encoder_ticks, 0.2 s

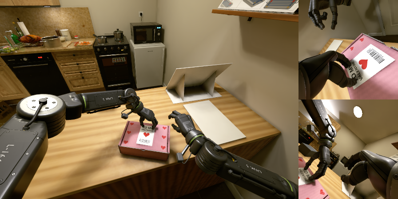R joints 18 55 -44 140 -22 -51 71, 477 -131 1033, 71 22 -67, 64 18 74, 22, tips 13 22 104, 20 56 105, 5 57 105, -8 34 55, -18 33 50. L joints 90 14 -112 66 -43 51 108, 541 -26 928, 0 0 -100, 22 98 0, 38, tips 12 -14 105, 20 -65 105, 5 -65 105, -8 -34 56, -18 -32 50. Torso joints 756. Base. Head -4 39. Camera 137 -7 1437, 77 -5 -63, -7 -100 0
2248,2671,1542,3638,1802,1471,2853,22,13,22,104,20,56,105,5,57,105,-8,34,55,-18,33,50,3067,2207,771,2794,1557,2633,3276,38,12,-14,105,20,-65,105,5,-65,105,-8,-34,56,-18,-32,50,756,0,0,2048,2004,2492

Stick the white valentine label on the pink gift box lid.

2248,2670,1542,3637,1802,1471,2852,22,13,22,104,19,56,105,5,57,105,-8,34,55,-18,33,50,3060,2205,770,2788,1557,2633,3273,45,15,-10,105,20,-65,105,5,-70,106,-8,-33,56,-17,-32,49,755,0,0,2048,2004,2492
